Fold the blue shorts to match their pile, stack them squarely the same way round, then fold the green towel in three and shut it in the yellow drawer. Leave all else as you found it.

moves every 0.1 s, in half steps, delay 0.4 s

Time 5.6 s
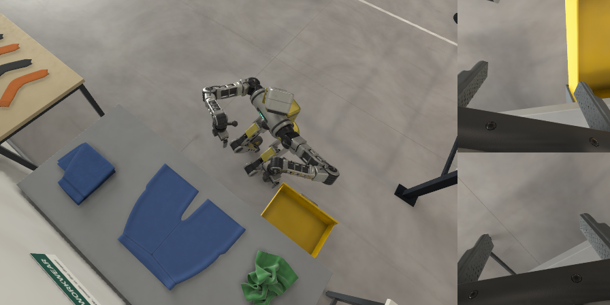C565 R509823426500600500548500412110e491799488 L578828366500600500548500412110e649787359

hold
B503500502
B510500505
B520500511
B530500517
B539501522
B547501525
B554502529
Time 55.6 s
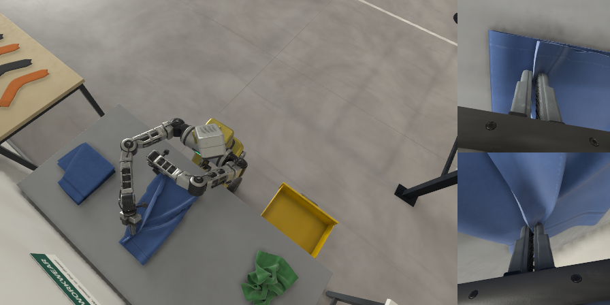C565 R394850292501574432586465463004e384807400 L429851377514599490577483439036e481788342

hold
hold
R500498500502502500500 L500498498
R502496502506504505500 L500496498502500502500
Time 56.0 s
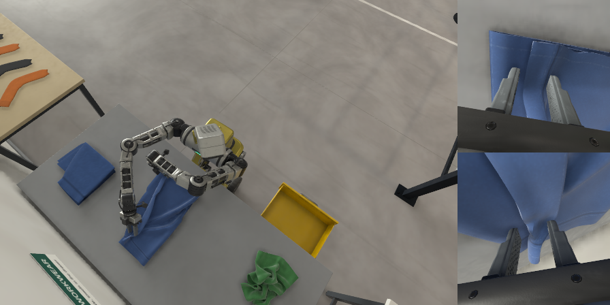C565 R394851292501574433586465463036e384807400 L429851377514599490577483439036e481788342

R503490506511508509500 L500490498504500504500
R505486511515512512500 L500484496505500509500
R505484511519514514500e533460478 L500482496507500509500
R507482511520516516500 L500482496507500509500
R507478513520516516500 L500482496507500509500
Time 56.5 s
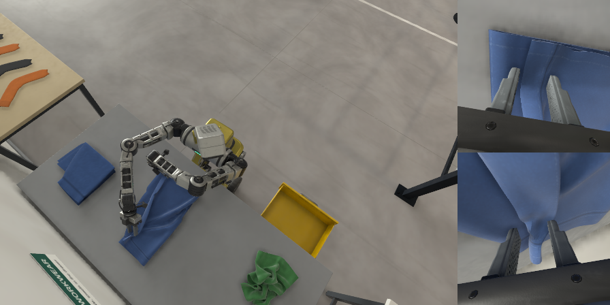C565 R394850292496577436586470458036e386804399 L429850376512599491577485439036e482788341

R504480515520516516500 L498480496507500509500
R505482513517514514500 L498482496505500509500
R505488509513510510500 L500488498503500506500
R502492504509508507500 L500492500504500504500
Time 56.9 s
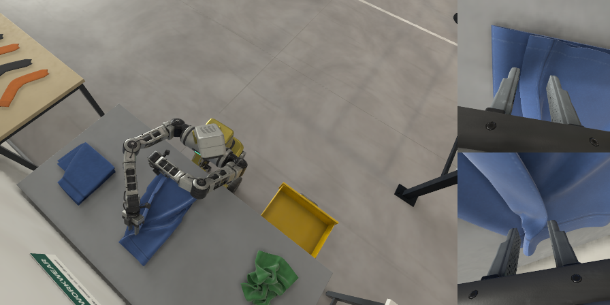C565 R395846295482583447583484447036e393796394 L429846375506600496578493438036e486787337

hold
hold
R500500502
hold
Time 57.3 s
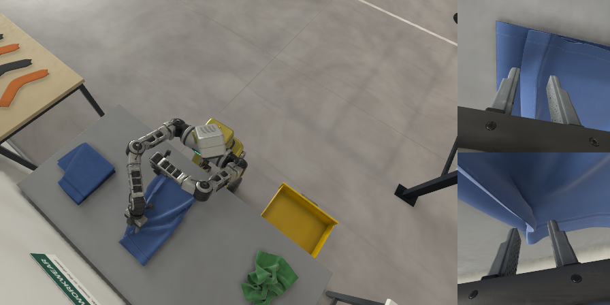C565 R396843297469586460578499438036e399793390 L429842375500600500578500438036e489786334

hold
R503500506502498498500 L499500494
R506500515506494497500 L498500486
R507498523508492497500 L494502479
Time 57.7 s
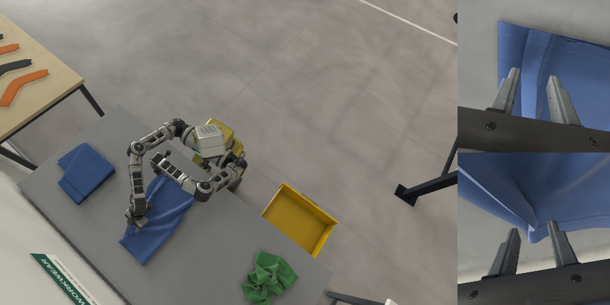C565 R396842297469586461578500437036e399793390 L429842375500600500578500438036e489786334

R509498529512490497500 L493502475e504500496
R510498535517488494500 L493502469e505500494
R514500538519484492500 L494504467
R511500531521482492500 L493508473
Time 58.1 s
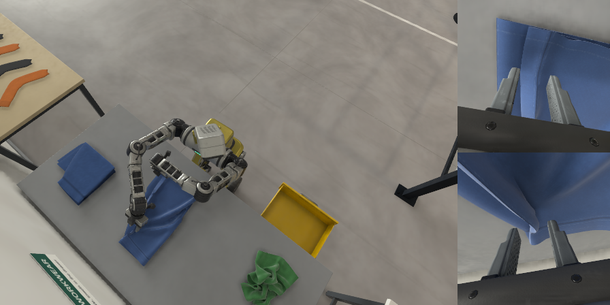C565 R397842299471588462580500440036e398793391 L429842373500600500578500438036e489787333

R507504523521484492500 L494510481
R503514510515490496500 L497520490
R500526502506496499500 L498530496
R496532496 L500534500
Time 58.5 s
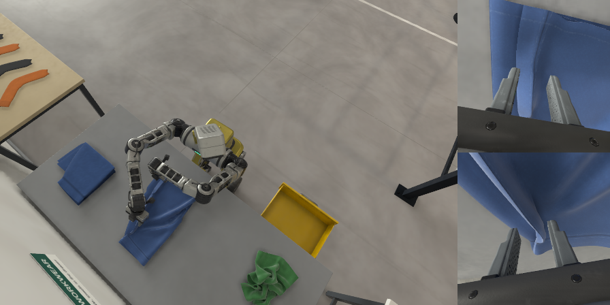C565 R400842307478593471586504449036e396792393 L427843366500600500578500438036e491788332

R493530493 L500530502
R495524493500500500500 L500522500
R496518496e503504494 L500516500
R496508496 L500510500
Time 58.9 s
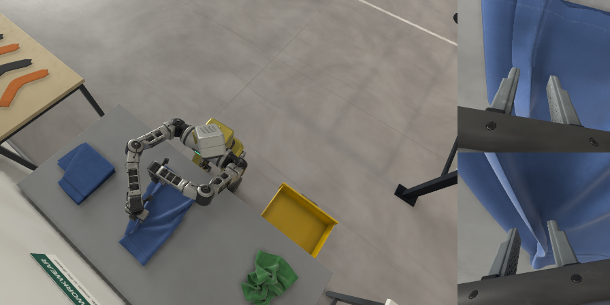C565 R400846309483596478589505455036e396795392 L426848364500600500578500438036e490791330

hold
R500500500
hold
R500500500500500500464 L500500500500500498490
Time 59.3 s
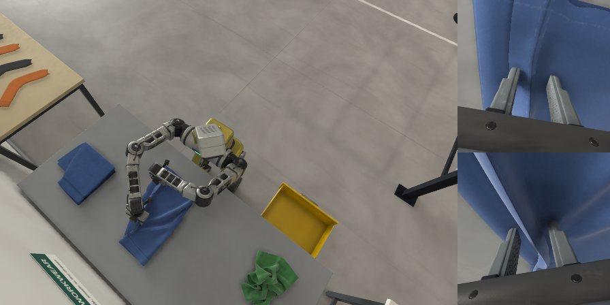C565 R399851307483596478589506455036e396797391 L426853364500600500578500438036e490792330

L500500500500500498490
L500500500500500500490
L500500500500502502490
L500500500500500500492
L500500500500500500492
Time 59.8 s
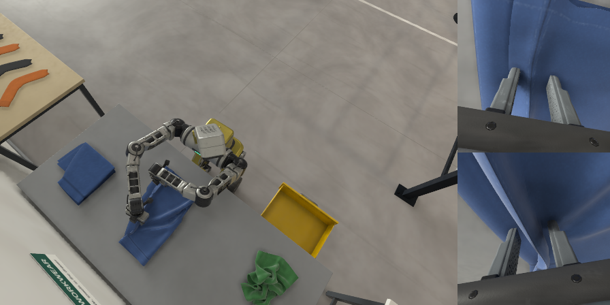C565 R399851307483596478589505455022e396797391 L426853364501600500578500438026e489792330

hold
L500500500500500500495
hold
hold
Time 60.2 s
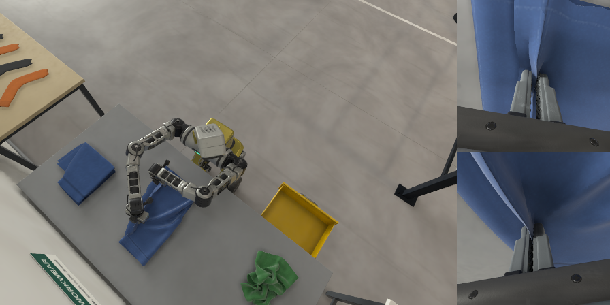C565 R399851307483596478589505455003e396797391 L426853364500600500578500438006e489792330

hold
hold
R498498502498498498500 L500496502498500498500
R496494504495498493500 L498492504
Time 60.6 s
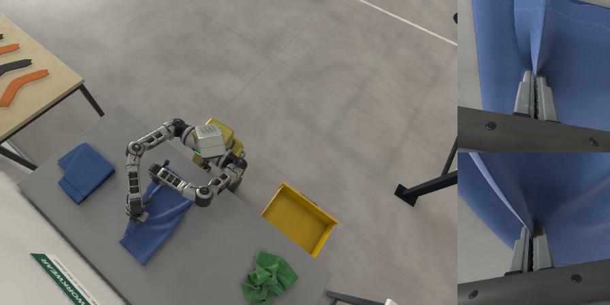C565 R399851307483596478589505455003e396797391 L426853364500600500578500438002e489792330

R493494505493498489500 L493490505498500498500
R493494505491496487500 L491488507496500496500
R491494507489494487500 L489488509494500495500
R489494511488494484500 L489488511496500496500
R489494509488494484500 L489492509497500494500
R489496509488494484500 L487494509495500493500
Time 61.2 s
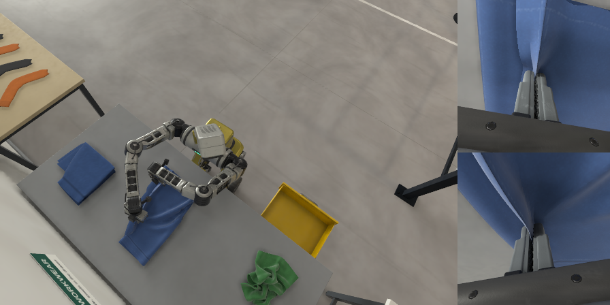C565 R398850308489596474590499456003e392797395 L426851365502600499578498438002e487792332

R489498509488494484500 L487498511494500495500
R487500509488494484500 L487500511496500496500
R489502509488494483500 L487502511496500496500
R489504509488494483500 L487502511494500495500e480498530
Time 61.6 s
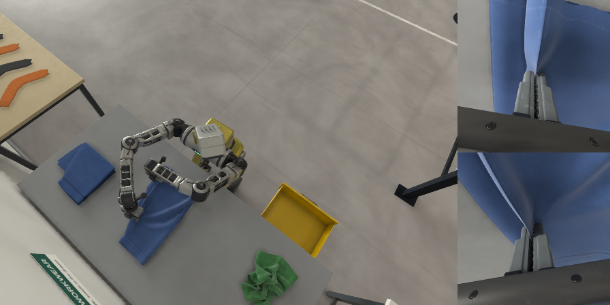C565 R396848310501594465591485461003e385800402 L423849367507600495578492438002e483791337

R489506509487496486500e480516530 L487502511494500495500e483498528
R491506509489496487500 L489502511496500496500e483502524
R493504507491496489500 L491504507498500496500
R491504505495496493500 L493504505498500498500
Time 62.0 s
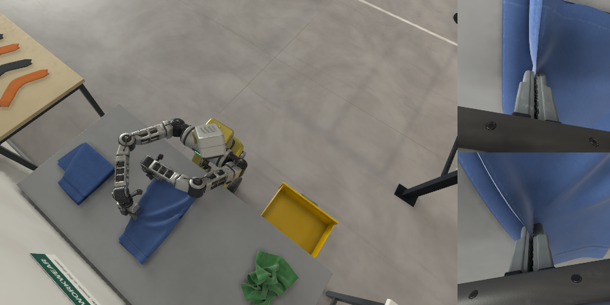C565 R393849312514589457590470467003e379805408 L420849370510599492577487438002e479791343

R496500502496498498500 L496502504
hold
hold
hold
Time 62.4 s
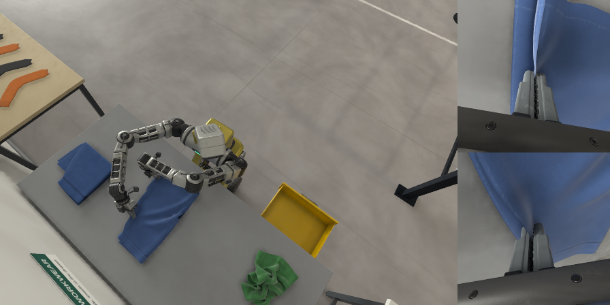C565 R391850314524584451587459473003e376808413 L418850372513599490577483439002e476792347

R500500500500500500537 L500500500500500500538
hold
hold
hold
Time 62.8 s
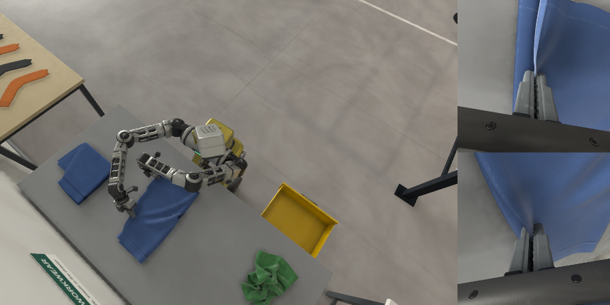C565 R391850314524583450587459473003e376808413 L417850372513599489577483439002e475792347

hold
R496498504 L498496500
R487490511500500498500 L494490503500500498500
R482476514502502500500 L494478503502500500500
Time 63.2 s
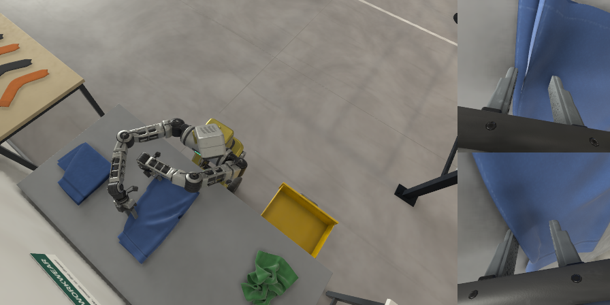C565 R391850314524583450587459474040e376808413 L417850372513599489577483439040e475792347

R482462514505502507500 L498464500504500504500
R484456512507500511500 L503454492505502507500
R486456513509498511500 L507452491505508507500
R487464511509494511500 L510460485505518507500
R491474511507486513500 L514470480506526505500
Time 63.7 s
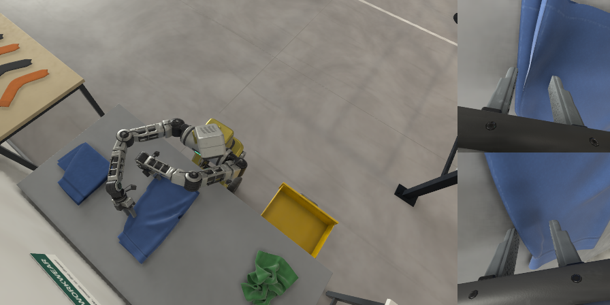C565 R388846316523584451587460472040e376806415 L416846372513599490577484438040e476791348

R493482511507482513500 L521478472504530500500e527488471
R495484509507480511500 L526482467504532500500e532490467
R497484510507480511500 L531482461504532500500
R495488511507482511500 L533482455504532500500
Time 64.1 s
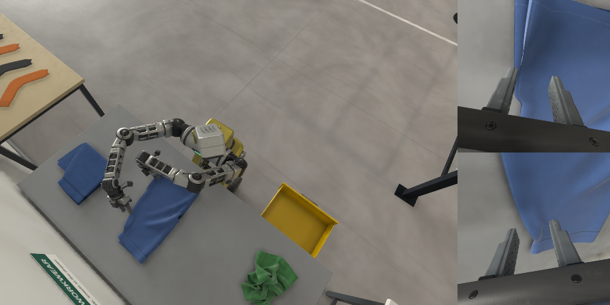C565 R385837319517588457591469473040e378801414 L418837370507600493571490431040e481787343

R495488511507482511500e509484495 L538484452502532500500
R497490510507482511500 L538486450504532500500
R499490512507482511500 L538488450504530500500
R499492512505482511500 L538488450502530502500
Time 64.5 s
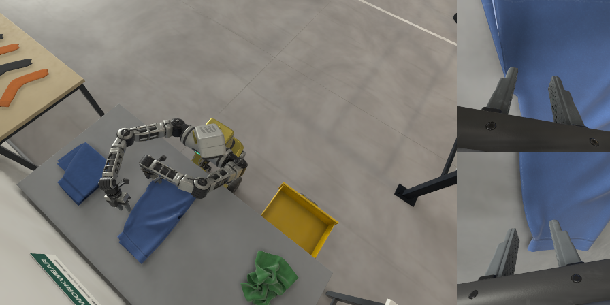C565 R384834321515592463597478486040e380799411 L424833362505600495553493415040e488786335

R499492512505482511500 L538488450502530502500
R501494510507482511500 L536492448504530500500
R501494510507480511500 L534494450504532500500e543508473
R501496512507480513500 L532494451504532500500
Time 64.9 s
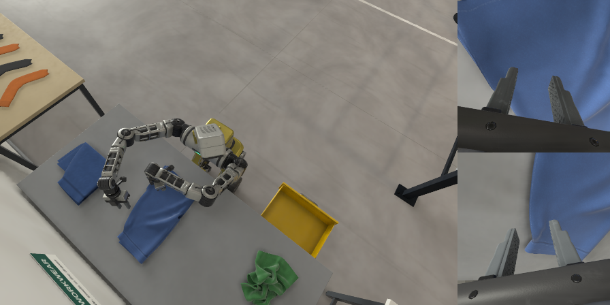C565 R383831324512595470599488501040e381796410 L433829350502600496528496404040e498787326

R503498512507480511500 L527496455502532500500
R507500513507478509500 L525498457502530500500e530506485
R510500515507474507500 L521500458500528500500e531494491
R514498520507470507500 L519498458500528500500e527494493
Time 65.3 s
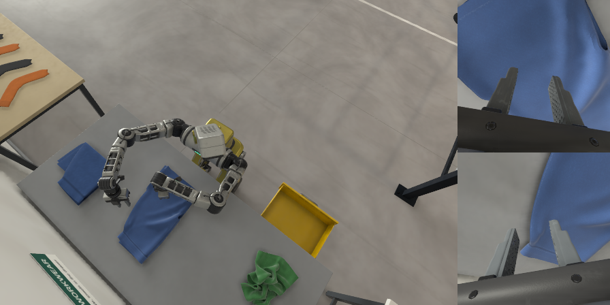C565 R383830326508597476599495513040e382795409 L440828340501600499507499400040e508790319

R518500522507470507500 L517500458500528500500e521504490
R519500526509470505500 L517502456500528500500e519510490
R523500531509468505500 L515502457500528500500
R526500535509468505500e496490514 L513502457500528500500
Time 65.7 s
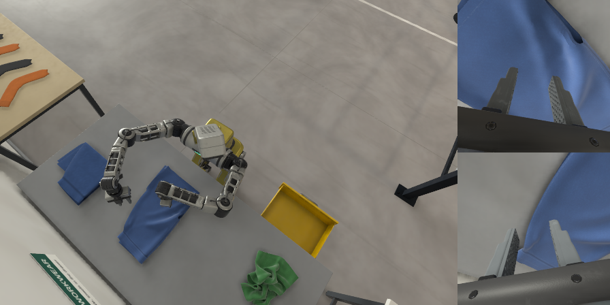C565 R385830329506598482595500531040e383794409 L445827330500600500485500401040e515790316

R528500537509470505500 L511504457500526500500
R532500538509470505500 L509506459500526500500e510496499
R532500538507472505500 L507506460498526500500e510494501
R528498535507474505500 L504504464498524500500e504500498
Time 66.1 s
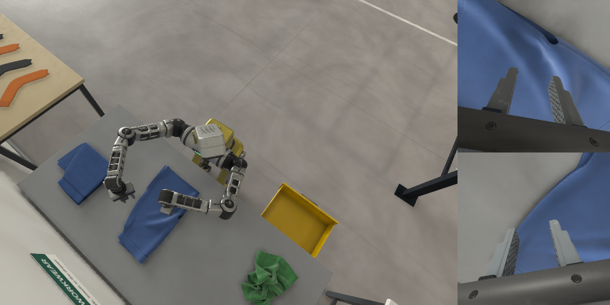C565 R390830335505599490585502553040e382793411 L449828321500600500464500407040e518792314

R525500529508478503500 L503506470500520500500e500504498
R522502523506482503500 L503506478500516500500
R512500516504488502500 L501504488500510500500
hold
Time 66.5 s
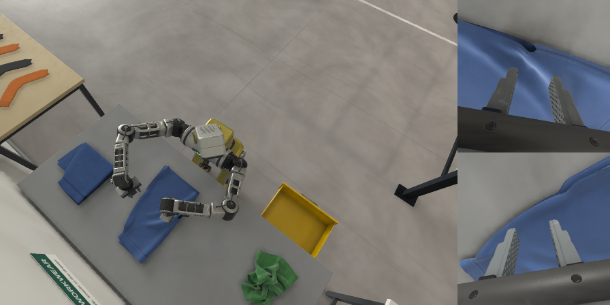C565 R396830344502600496571501570040e381792415 L451829312500600500446500416040e520792314

L500500498
hold
R500500500500500500530 L500500500500500500530
R500506500 L498506502
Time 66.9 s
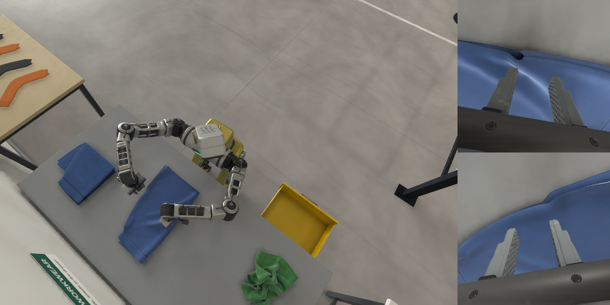C565 R400830348500600500562500578040e381791416 L451830308500600500438500422040e520793313

R500514502498496498500 L498514502
R500524502496494496500 L498524504
R498534504496490496500 L497534506
R498540504496488496500 L496542504
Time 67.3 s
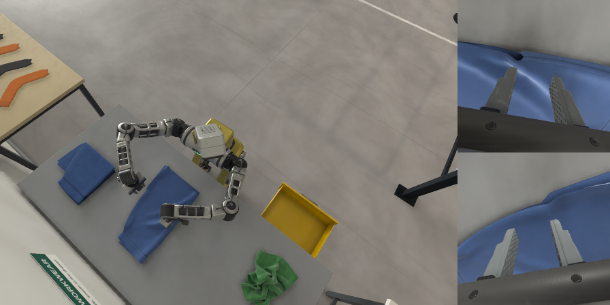C565 R400830348500600500562500578069e381792415 L451830307500600500438500422070e520793313

R500542502494488495500 L498544504
R502542502494488495500e488516513 L498542504
R500542500494486495500 L500542502
R500542500496490496500 L500544502
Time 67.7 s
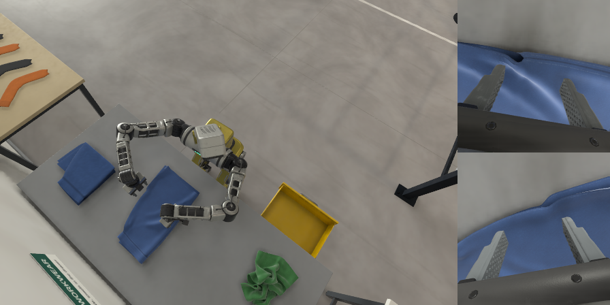C565 R400836349503600498557500582070e378796418 L450836308500600500438500422070e521797312

R502542500498496498500 L500544500
R504536498 L498536500
R502526498 L500526500
R500516498 L500514500
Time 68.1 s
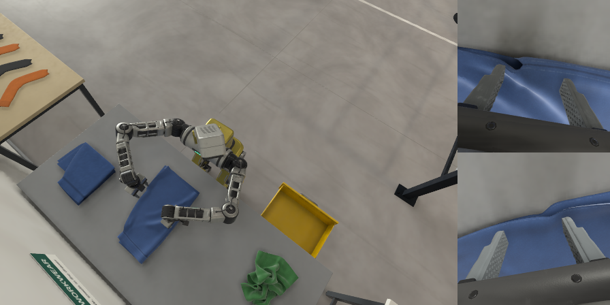C565 R400847349507600495549501587070e375801420 L450847309500600500438500422070e521801310

hold
hold
hold
R500504500 L500506500
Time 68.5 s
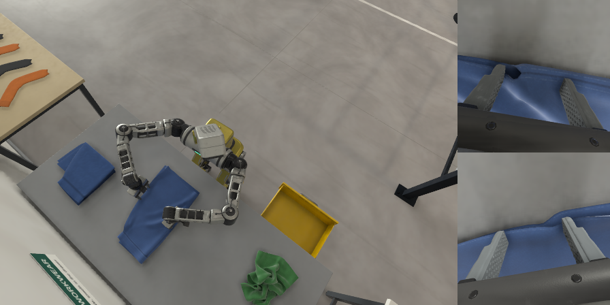C565 R400852349507600494549501587070e375803420 L450852309500600500438500422070e522804310

R502510500 L500512500
R502512500 L502514498
R500510498 L502512498
hold
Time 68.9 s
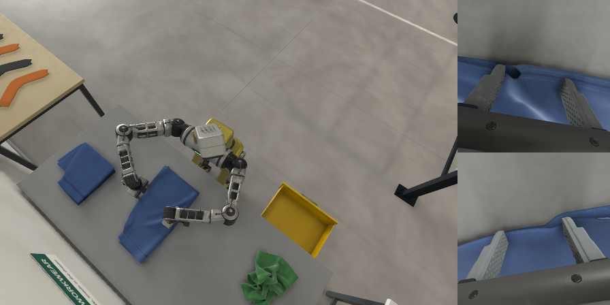C565 R400853349507600494549501587070e375804420 L450853309500600500437500422070e522804309

hold
hold
hold
hold
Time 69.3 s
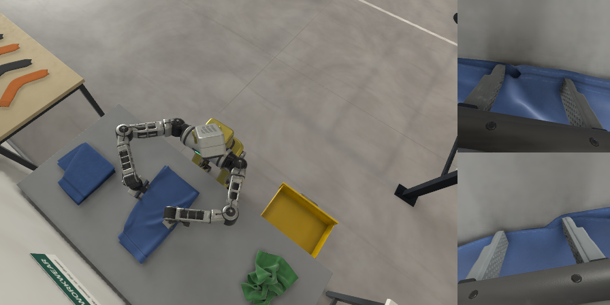C565 R401854349507600494549501587070e374804420 L450854309499600499437499422070e522805309

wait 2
R500508498500498502490 L502510498500500498490
R500508500500498502490 L502510498500500498490
R500508500498500500490 L502510500502498498490
R498508498498502500490 L500510500502498498490
R498508498500500502490 L500510500502500498490
R498508498500500502490 L502510500502500498490
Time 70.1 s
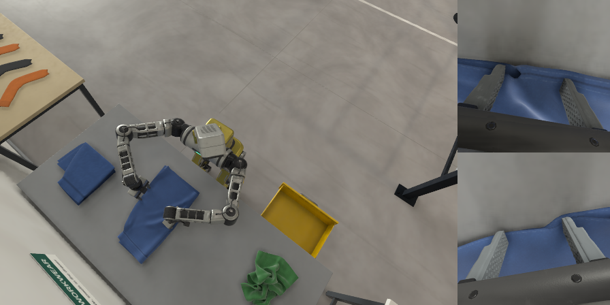C565 R401854349507600495548501588060e375804420 L450854309499600499437498422061e522805309

R498508498500500500490
R498508498500500500490
R498508500500500502490 L500510500502500496490
R498508500500500502490 L500510500502500496490
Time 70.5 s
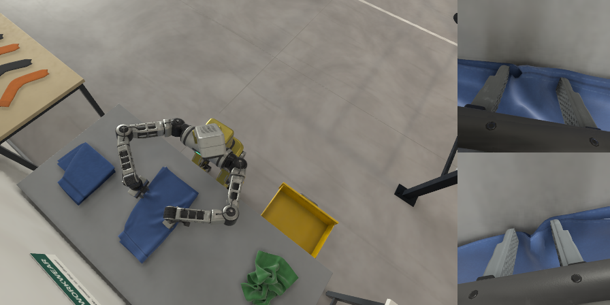C565 R401854349507600495548501588041e374804420 L450854309499600499438498422061e522805309

R498508500500500500490 L500510500502500498490
R498508500500500500490 L502510500502500498490
R498508500500502500492 L502510502502500498490
R498508500500502500493 L502510502500500498490
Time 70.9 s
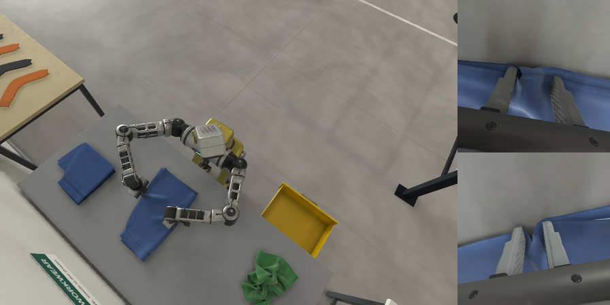C565 R401854349507600494548501588023e374804420 L450854309500600499438499422042e522805309

L500510500500500498490
L500510500502500498490
L500510500502500498492
L502510500502500498492
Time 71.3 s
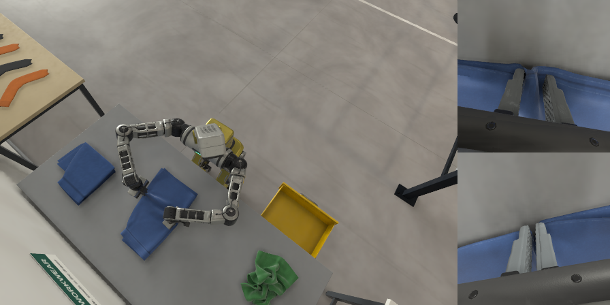C565 R401854348508600494549502587007e374804420 L450854309499600499438499422024e522805309

L500510498500500498494
L500510498500500500494
L500510498500500500495
L500510498500500498495
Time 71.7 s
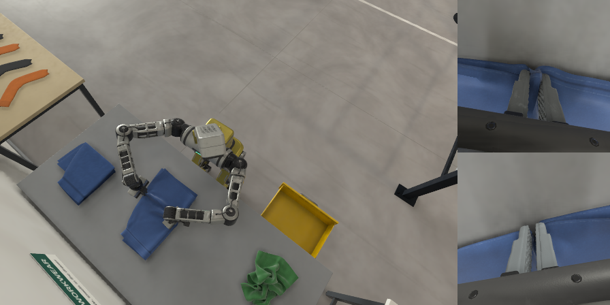C565 R401854348508599494549502587008e374804420 L450854309500600499438499422012e522805309

L500510498500500498495
hold
hold
hold
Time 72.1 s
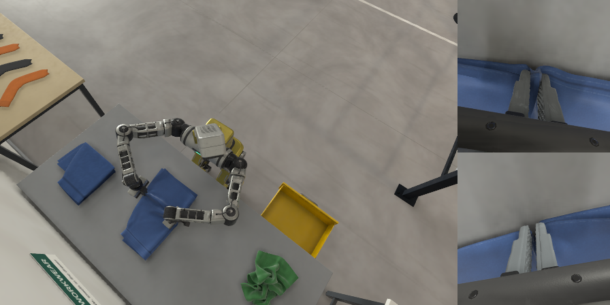C565 R401854348508599494549502587008e374804420 L450854309499600499437499422011e522805309

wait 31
R500506500 L500508498
R500500500 L500502498
R500492500502502502500 L500494498
R500478500502504502500 L500480498
R500464500502506500500 L500468500
R500462500502508500500 L500462500
R500462500500508500500 L500462500
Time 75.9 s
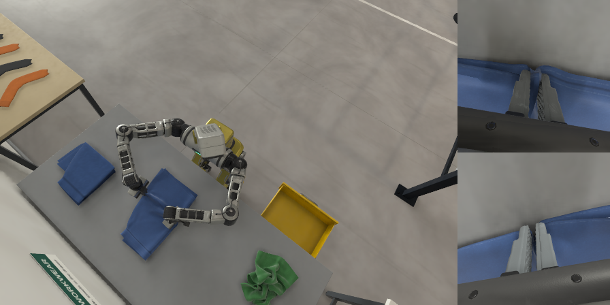C565 R401854348507600494549502587007e374804420 L450853309500600500437500422010e522805309

R500462500500506500500 L500462500502498500500
R500462500502506500500 L498462500
R500462500502508500500e508478497 L498462500
R500464500502508500500e508478499 L500464500
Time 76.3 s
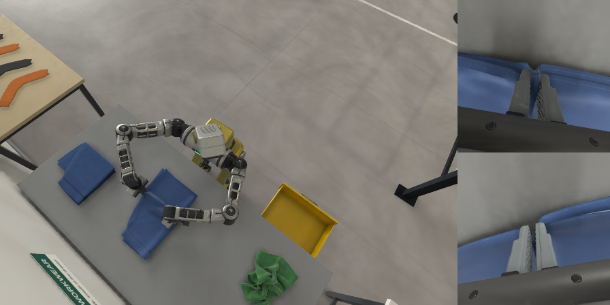C565 R401847348507600495553501585007e376801420 L450847309500600499438500422010e521802310

R500472500e506484499 L500472500
R500480500500502500500 L500482500
R500490500500502500500 L500490500
hold
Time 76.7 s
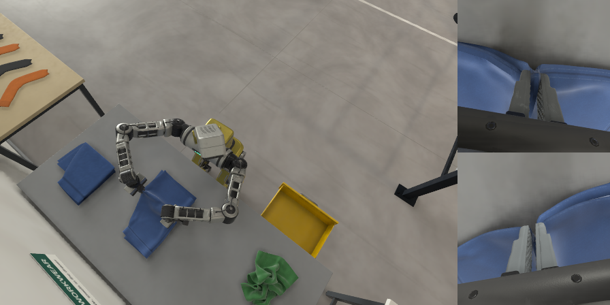C565 R401838348506600495558500582007e377797419 L450838309500600500438500421010e520798311

hold
hold
R498488500498502502500 L500488500498500500500
R498472500498502504500 L500474500496500502500
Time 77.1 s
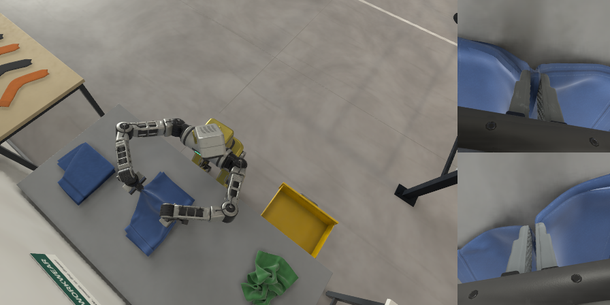C565 R401834348506600495559500581007e378795419 L450835309500600500438500421010e520797312

R500458502495502506500 L500458502493500505500e505476509
R500450500495502507500 L500448500493502505500e505470513
R500440500493502507500 L500440500493502505500e502468514
R500434500493502509500 L500434500491500507500e502466514
